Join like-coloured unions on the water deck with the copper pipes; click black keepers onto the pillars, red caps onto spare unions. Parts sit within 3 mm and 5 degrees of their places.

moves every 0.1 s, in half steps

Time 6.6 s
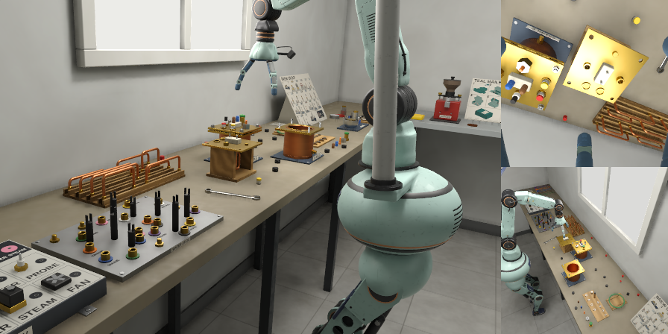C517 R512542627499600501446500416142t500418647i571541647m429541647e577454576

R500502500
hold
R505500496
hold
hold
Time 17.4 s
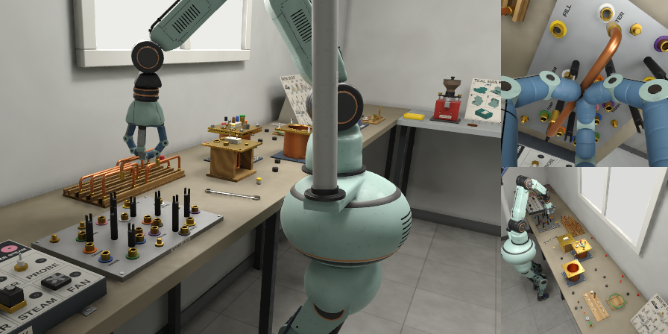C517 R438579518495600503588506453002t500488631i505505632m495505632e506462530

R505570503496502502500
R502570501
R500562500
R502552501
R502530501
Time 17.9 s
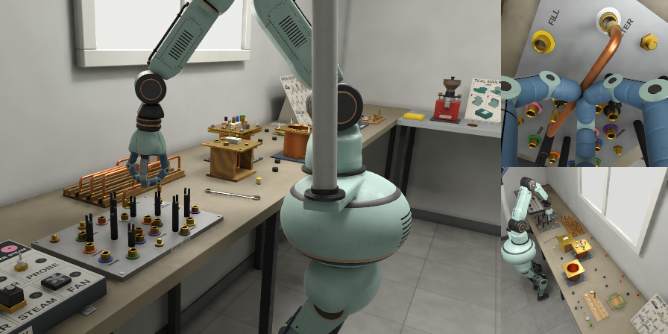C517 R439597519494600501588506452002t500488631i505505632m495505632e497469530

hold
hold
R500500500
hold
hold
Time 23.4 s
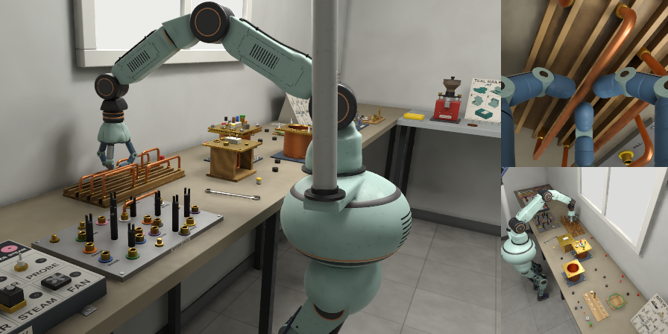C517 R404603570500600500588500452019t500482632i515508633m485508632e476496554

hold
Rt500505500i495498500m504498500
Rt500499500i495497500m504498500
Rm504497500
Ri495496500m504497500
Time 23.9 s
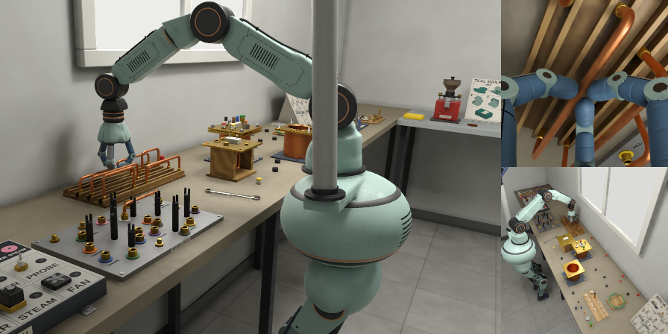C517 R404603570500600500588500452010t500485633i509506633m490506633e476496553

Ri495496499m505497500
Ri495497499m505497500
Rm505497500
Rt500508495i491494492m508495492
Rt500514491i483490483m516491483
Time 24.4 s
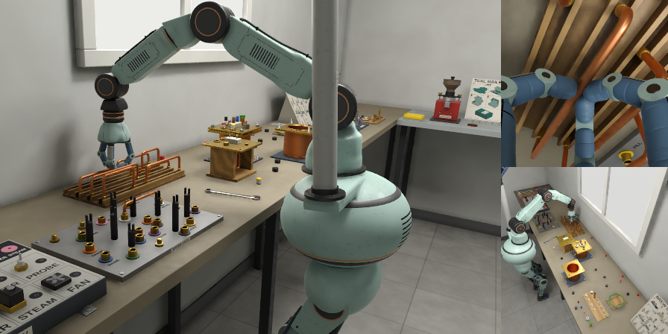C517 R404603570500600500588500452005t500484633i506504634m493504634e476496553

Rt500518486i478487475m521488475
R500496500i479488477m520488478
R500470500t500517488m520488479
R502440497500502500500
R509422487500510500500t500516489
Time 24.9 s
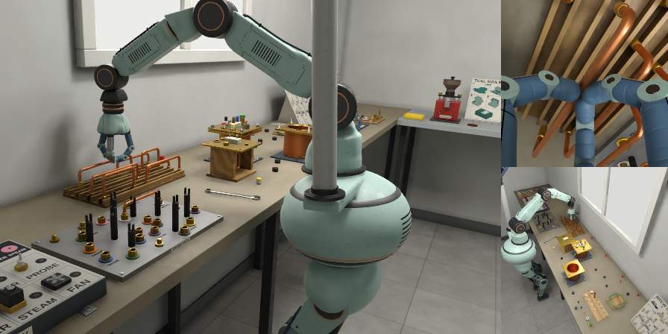C517 R404595569500600500587500451001t500487631i505504632m494504632e478492553

R520422475500520500500i479487478
R536434455500534500500
R550450435500546500500
R561466423498554499500
R567478417498560499500
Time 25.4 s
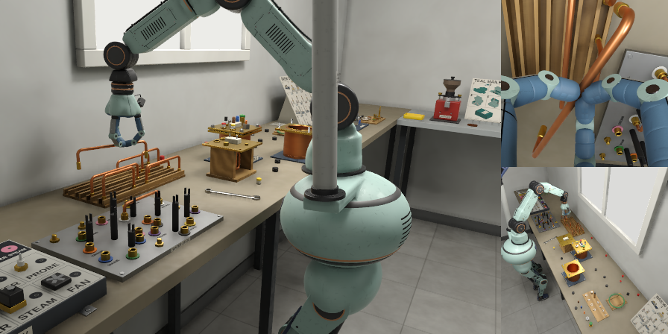C517 R417580553499600500561500421001t500487631i505503632m494504632e490476546

R568492416501562498500
R567498417501562498500
R565490416498562499500
R564480418498562499500
R566482419498560499500
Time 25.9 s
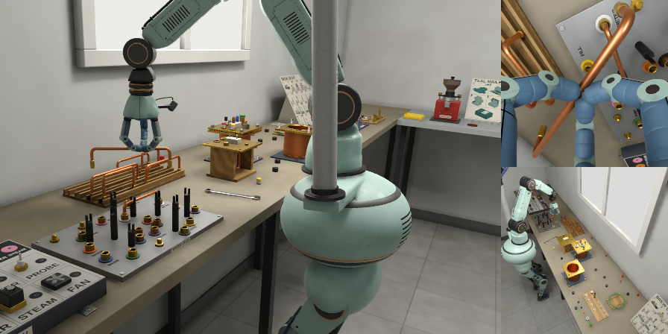C517 R433578533500600501513501401001t500487631i505503632m494504632e503464536

R566496419500560500500
R565518421500560500500
R558538426498556499500
R549558436498546499500
R537568453498536499500
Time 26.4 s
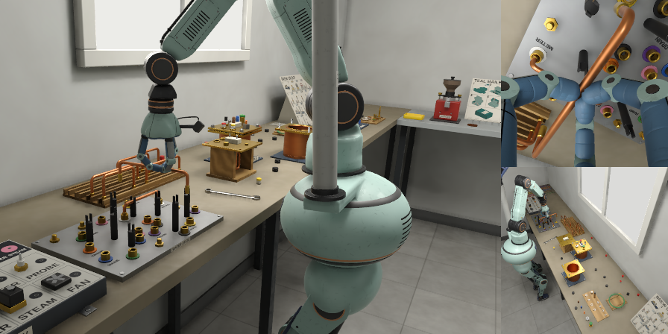C517 R451587511500600501459501409001t500487631i505503632m494504632e509461529

R523566474498522499500
R508556491
R504534498500502500500
hold
R500498500
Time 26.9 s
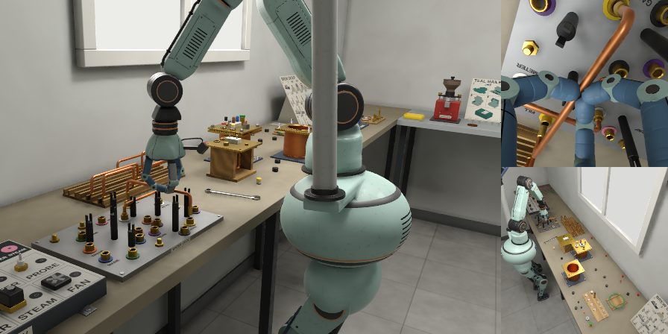C517 R453597509500600501453501412001t500487631i505503632m494504632e502465526

hold
hold
hold
R499502497503500499500
R499504494507500500500
R499508494
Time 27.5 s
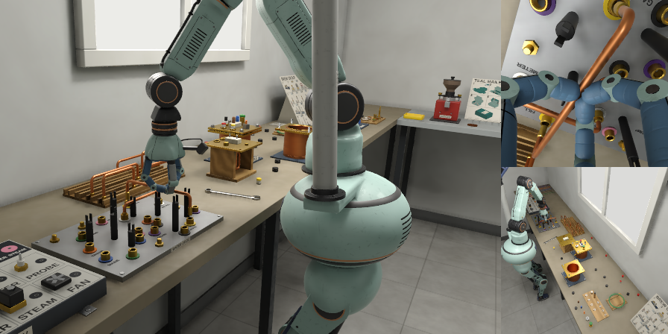C517 R453597509501600502453502412001t500487631i505503632m494504632e502466525

R501510498503500499500
R502514501
R500518500
R500518500
R499512502
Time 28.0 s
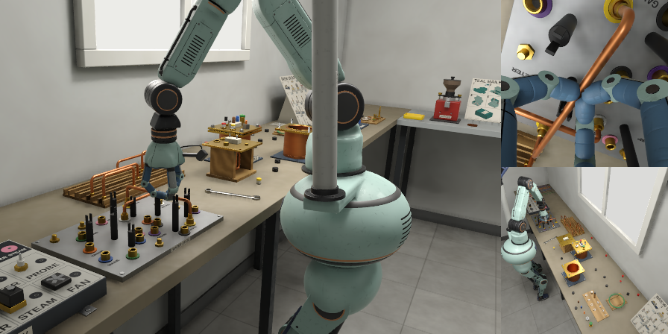C517 R453601508501600504453504412001t500487631i505503632m494504632e499468523

hold
R500502500
hold
hold
Ri479487479m520488480
Rt500511492i486491485m514491486
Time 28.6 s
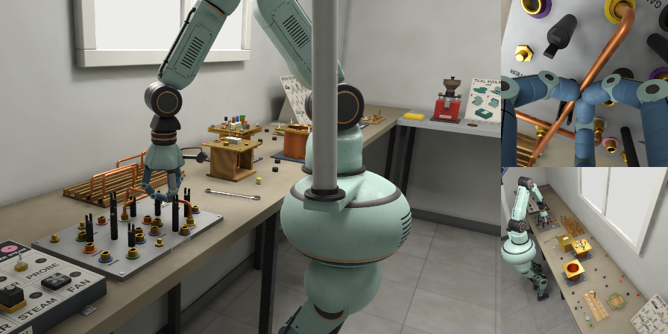C517 R453602508501600504453504412001t500487631i505503632m494504632e498468523

Rt500503498i499499496m501499496
Rt500497501i509505500m492504500
Rt500496502i510505501m491504501
Rt500496502m491503502
Rt500497501i505502501
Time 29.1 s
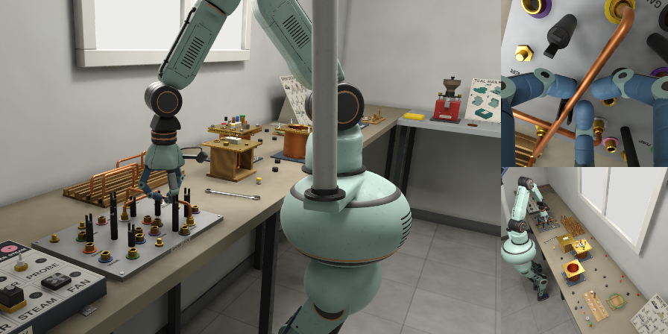C517 R453602508501600504453504412018t500483633i514508632m486508632e498468523

Rt500499500m498501501
hold
hold
R499472504500502500500
R498448510500506500500
R492454529499516502500
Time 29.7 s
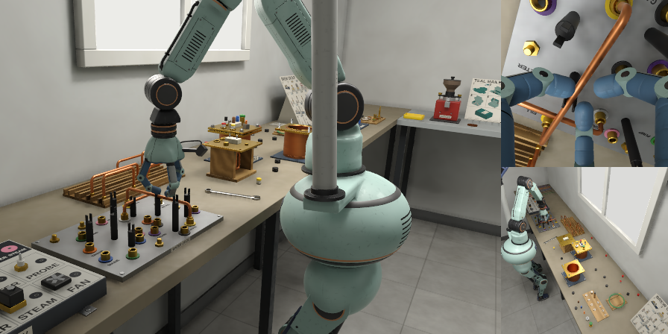C517 R452596509501600504451504413020t500482633i515509633m484509633e502465525

R486476551501530503500
R481490577501546503500
R477498593501556503500
R476502602499560504500
R474502604499562504500
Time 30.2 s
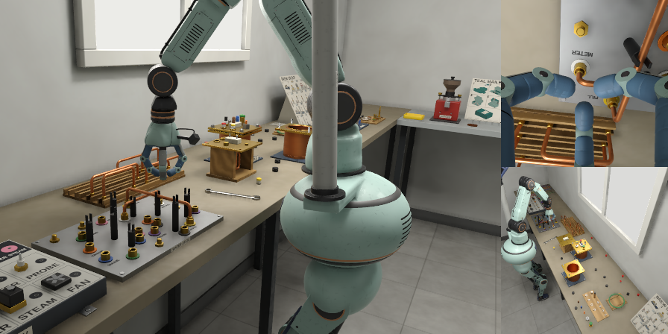C517 R447593530499600503419501442020t500482633i515509633m484509633e503464535

R474500604501562506500
R476500602501562506500
R476500602499562504500
R474500604499560504500
R474498604499560504500
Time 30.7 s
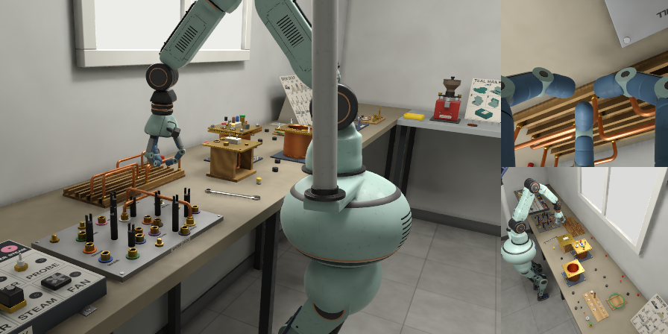C517 R440593559497600503400497497020t500482633i515509633m484509633e500467547

R474498601499562504500
R477498593499556504500
R479500583499548504500
R486504559501534503500
R494510530502520501500
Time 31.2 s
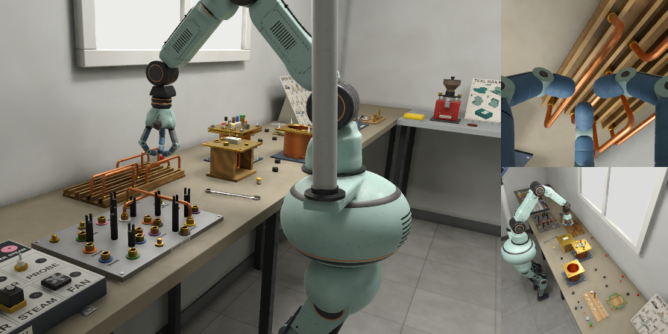C517 R434593583495600503410494544020t500482633i515509633m484509633e497472558

R498508510
hold
R500500500500500500500
hold
R500502500
R501514498
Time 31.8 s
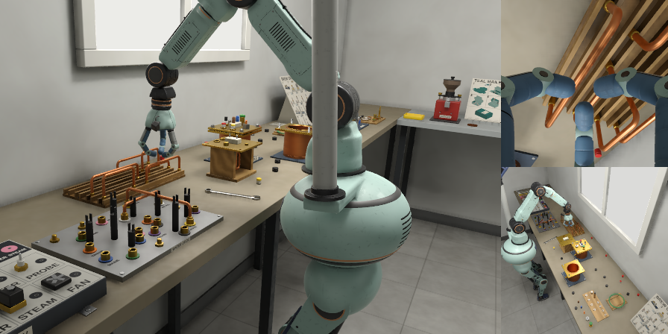C517 R434595584495600503412494548020t500482633i515509633m484509633e497473558

R501526498499500502500
R501528498
R500522500
R501512498
hold
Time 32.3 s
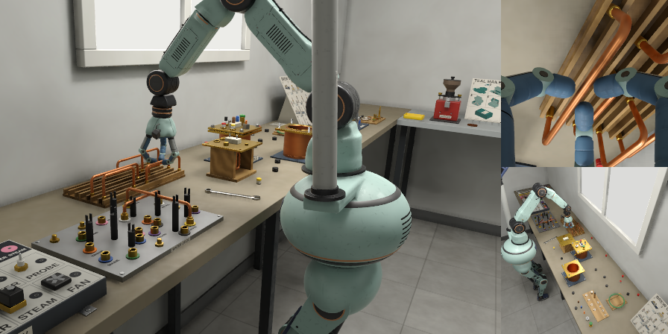C517 R434600584494600503412494548020t500482633i515509633m484509633e494476559

R500500500
hold
hold
hold
R498502499
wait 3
Rt500506500i496498500m505497500
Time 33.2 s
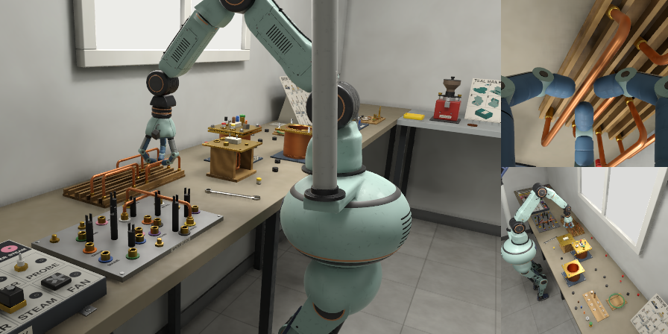C517 R434600584494600503412494548020t500482633i515509633m484509633e494476559

hold
Rt500505500i496498500m505497500
Rt500499500i496497500m505497499
Ri496497500m506497499
Rt500499499i495497500m506496499
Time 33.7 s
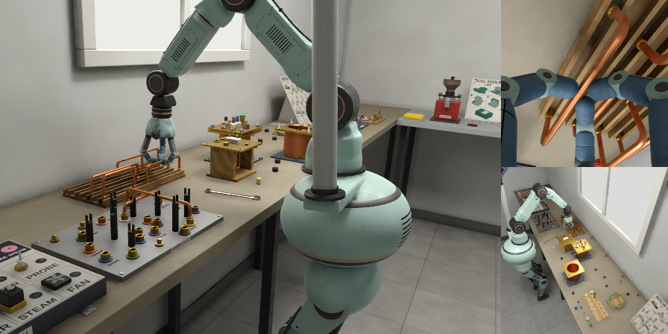C517 R434600584494600503412494548009t500484633i510506633m491506633e494476559

Ri495497499m505496499
Ri495497499m504497499
Rt500504498i496497497m504497496
Rt500511493i488493489m512492488
Rt500517488i481489480m520488479
Rt500518486i480488478m521487477
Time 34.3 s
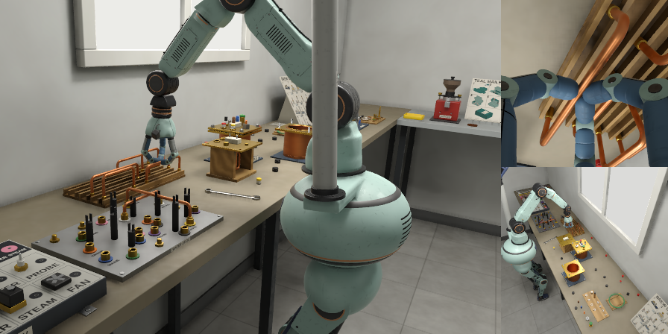C517 R434600584494600503412494548003t500485632i506504632m494504632e494476559

R500484500t500517488i480488480m521487479
R500458500
R505450486
R511460464
R516472438
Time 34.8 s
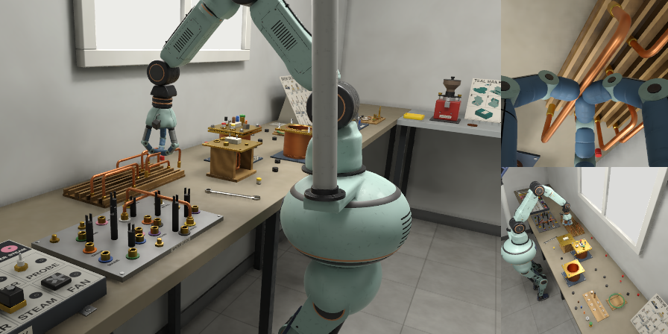C517 R435593581494600503412493548001t500487632i506504632m495503632e499471556

R522478415
R527478402
R529478398
R529476398
R528476400
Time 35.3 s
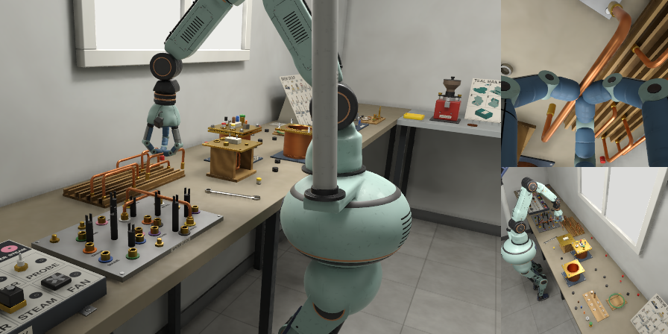C517 R442585554494600503412493548001t500487632i506504632m495504632e507462544

R528478400
R528480396
R527488397
R529498398499498497500
R527512397
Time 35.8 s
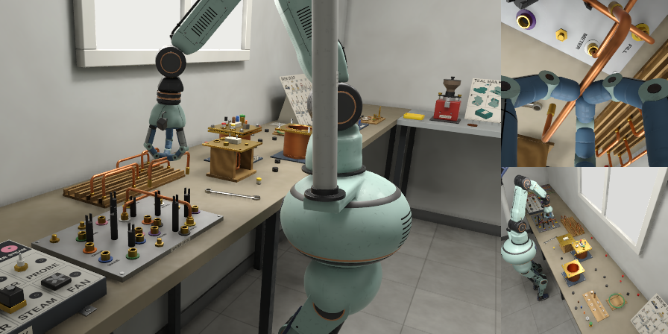C517 R449582529494600503412493548001t500487632i506504632m495504632e514458534

R528526400
R526534406
R524538417
R517538436
R511532464
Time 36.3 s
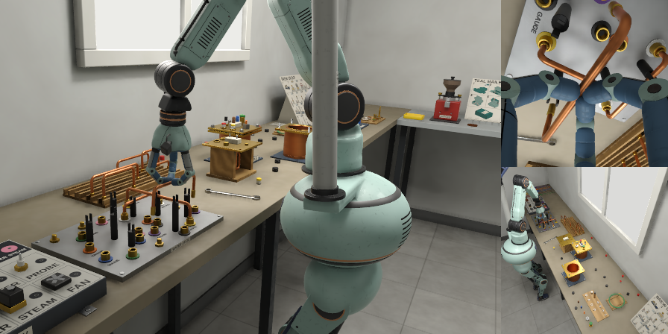C517 R457591502495600504412494547001t500487632i506504632m495504632e509461523

R504522483
R501510496
R500502500
hold
hold
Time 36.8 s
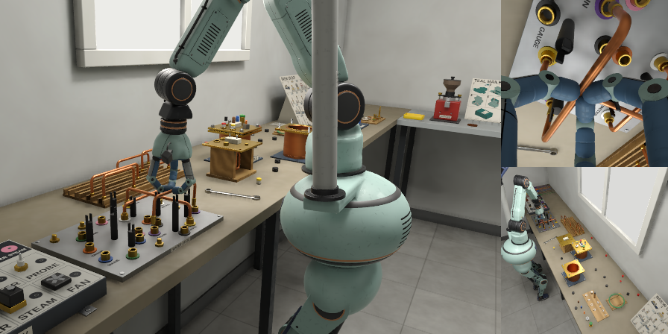C517 R457594500495600503412494547001t500487632i506504632m495504632e507462522

R499500502502502494500
R499502502504502491500
R499508502503502492500
R500512500
R500516500
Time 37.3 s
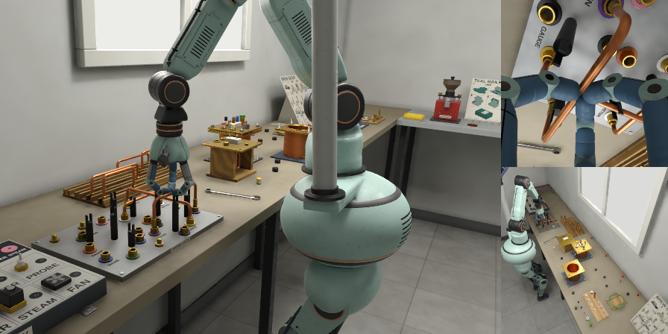C517 R457595500500600505412498548001t500487632i506504632m495504632e505464521

R500518500
R500516500
R500512500
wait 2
R500500500
hold
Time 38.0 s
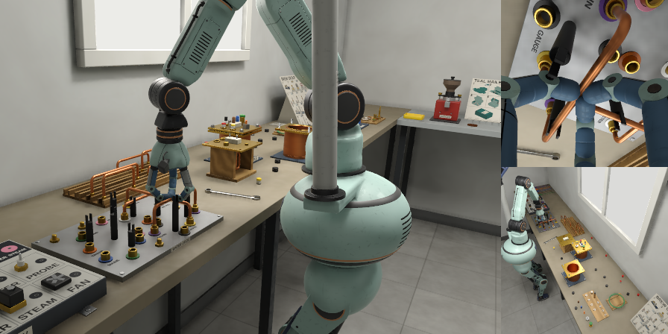C517 R457599500500600505412498548001t500487632i506504632m495504632e502466520

hold
Rt500512492i486491486m514491485
Rt500503497i499499495m501499495
Rt500496500i508504500m491504500
Rt500495501i509504501m490505501
hold
Rm495502501
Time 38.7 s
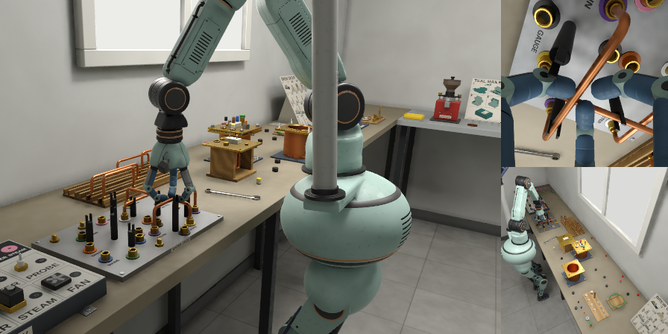C517 R457599500500600505412498548016t500483632i513508632m487508632e502466520

hold
Rm499500500
Rt500501500
Rt500501500
hold
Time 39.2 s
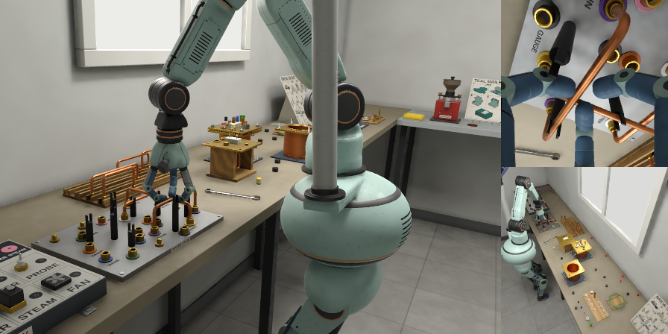C517 R457599500500600505412498548019t500483633i515508632m485509633e502466520

hold
R499478504
R496458509
R490464529
R482484551498500499500
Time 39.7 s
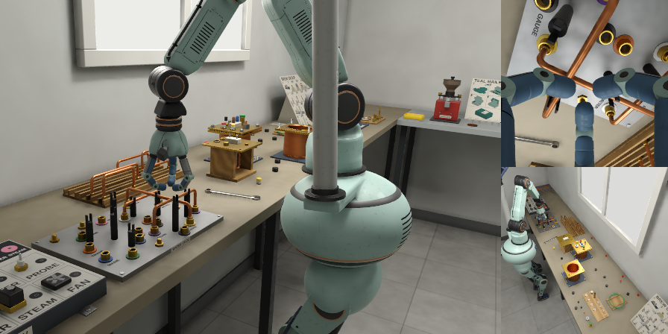C517 R456593503500600505412498548019t500483633i515508632m485509633e506463523

R472494573
R466496588498500499500
R464498594498500499500
R464498597498500499500
R464498597
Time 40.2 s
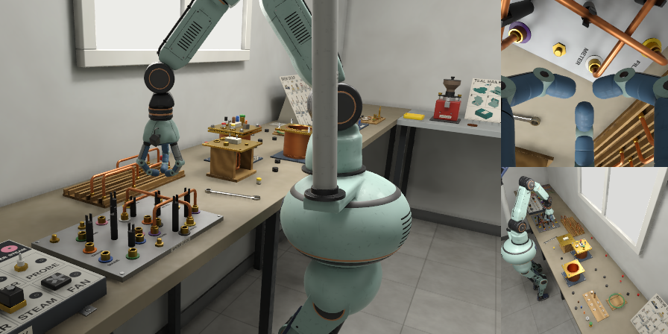C517 R446591530502600502412501548019t500483633i515508632m485509633e503464534

R463498596499500497500
R463498596
R464500597500500500500
R466498595500500500500
R464498594498500499500
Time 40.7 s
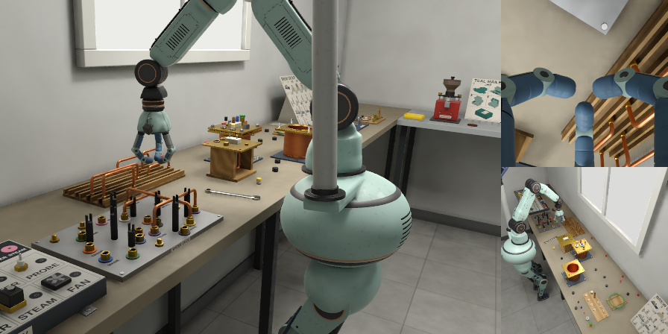C517 R437591556503600500412503548019t500483633i515508632m485509633e498469545

R463498596
R463500596
R464498597499500497500
R464498597
R463498596498500499500
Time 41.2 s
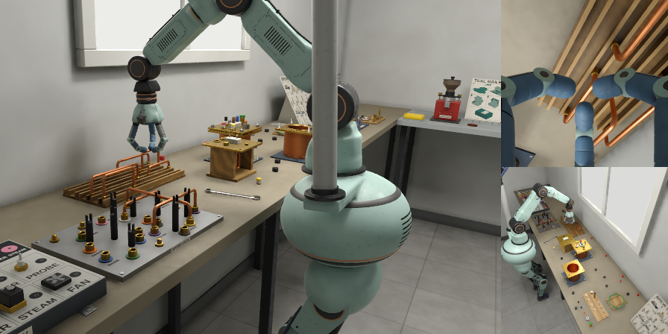C517 R428590580505600499412505548019t500483633i515508632m485509633e491478558

R464498594
R467500589
R472502576500500500500
R481506552
R489510526
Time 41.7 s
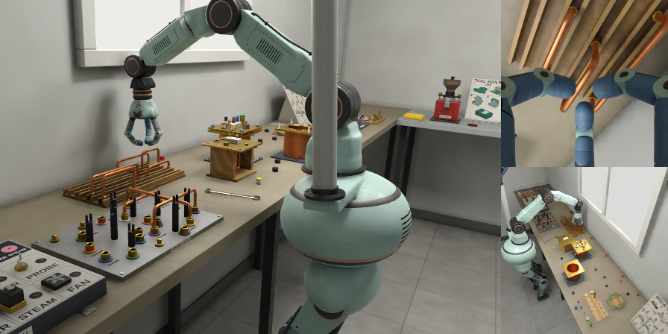C517 R419591602506600497412506548019t500483633i515508632m485509633e486490568

R496506509
hold
R500500500
hold
R500502500
R501514498498498499500
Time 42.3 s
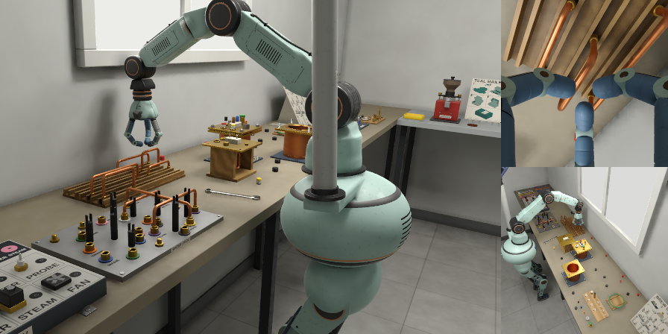C517 R419592603505600498412506548019t500483633i515508632m485509633e485491569

R502526497
R502528497
R501522498
R500512500
hold
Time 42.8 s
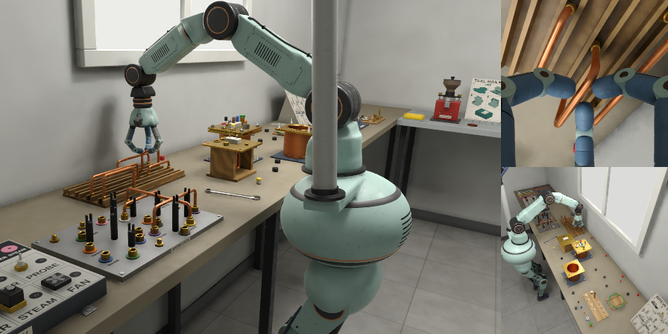C517 R420597603506600497412507547019t500483633i515508632m485509633e484494570

hold
Rt500505500i496498500m504498500
hold
Rt500505500i496498500m504498500
Rt500499500i501500500m504497500
Ri501500500m504497500
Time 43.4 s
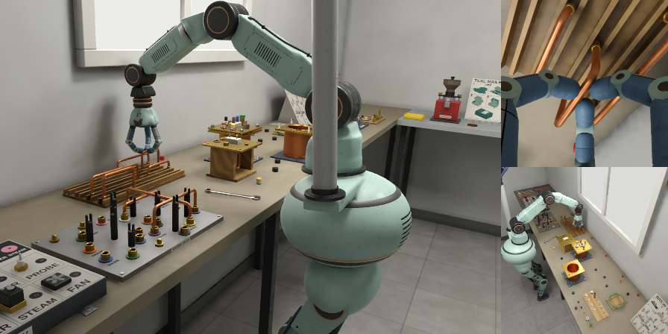C517 R420597603506600497412507547012t500486633i512507633m489507633e484494570

Rm505497500
Rm505497499
Rm505497499
Rt500504498i496498497m504497496
Rt500511493i487493490m512492489
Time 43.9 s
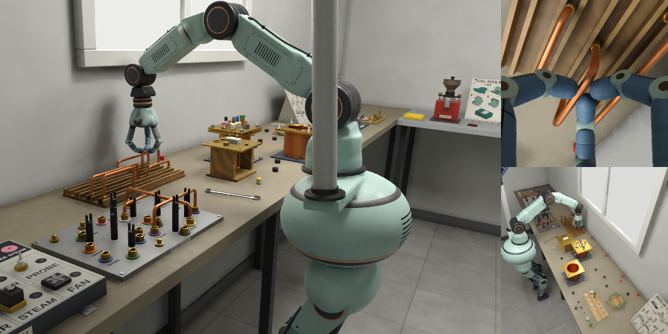C517 R420597603506600497412507547007t500485633i511506631m495505632e484494570

Rt500517488i481489483m518488481
Rt500517487i482489483m518487480
R500496500i482488483m518487480
R501474498t500516489
R502450494499502502500
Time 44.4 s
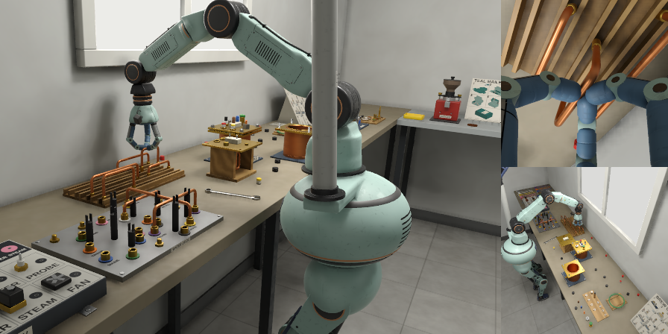C517 R420593602506600497412506547002t500488631i507506630m496505631e484492570

R509446477500510500500
R515456457500518500500
R521460434502528501500
R527462419502534501500
R529464408501538498500
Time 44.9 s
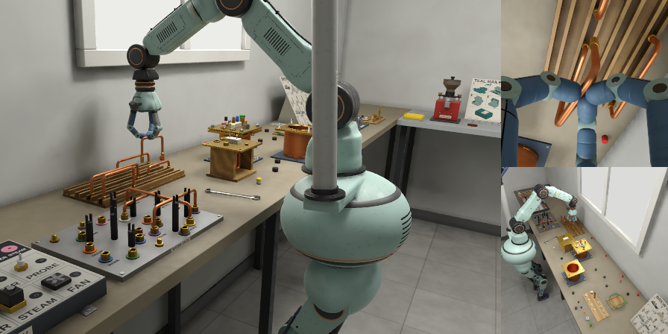C517 R425582586504600497426505567002t500488631i507506630m496505631e492479561

R530470407501540498500
R532478405500540500500
R532486405500540500500
R532490405500540500500
R533492403500540500500
